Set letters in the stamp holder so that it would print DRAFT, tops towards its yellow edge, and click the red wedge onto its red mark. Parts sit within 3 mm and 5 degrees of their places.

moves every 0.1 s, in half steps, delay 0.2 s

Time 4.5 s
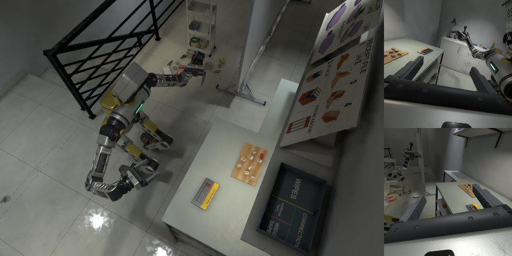C558 R440798380577507564562466429110e351841372 L489796515477507403403499523110e468856575

hold
R500496500 L500496500
R500488500e500488500 L500488500e500488500
R500476500e500476500 L500476500e498476501
R500466500e500466500 L500466500e497466499
R500458500e500458500 L500458500e502458499
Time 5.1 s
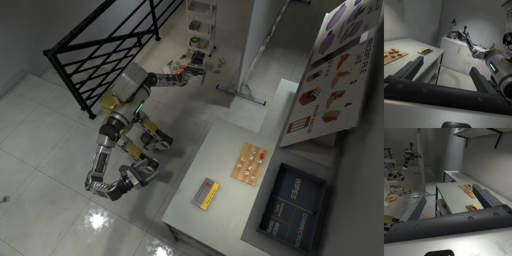C558 R440795379577507564562466429110e351838372 L489793515477507403403499523110e468853575

R500448500e500450496 L500448500e505450502
R500452500e501454497 L500452500e503454503
R500458500e500458500 L500458500e500460500
R500460500e500460500 L500460500e499460498
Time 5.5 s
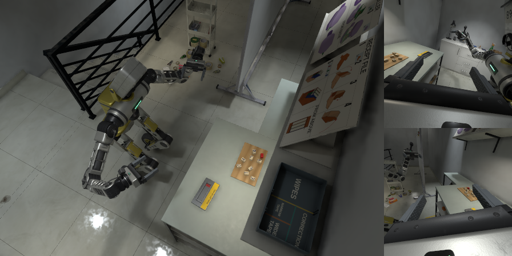C558 R440784380577507564562466429110e351828372 L489783515477507403403499523110e469843576

R500458500e500460500 L500460500e500460500
R500462500e500462500 L500462500e500462500
R500462500e500462500 L500460500e500462500
R500462500e500462500 L500462500e500462500
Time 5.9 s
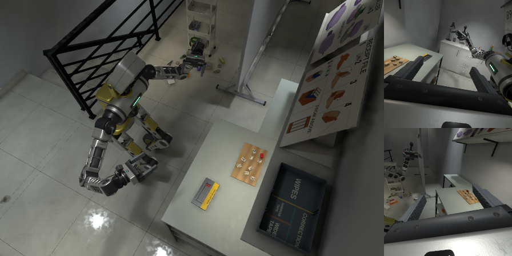C558 R440776380577507564562466429110e351819372 L489774515477507403403499523110e469834576

R500462500e500462500 L500462500e500462500
R500464500e500462500 L500464500e498464501
R500464500e500462500 L500464500e498462501
R500460500e500462500 L500460500e500460500
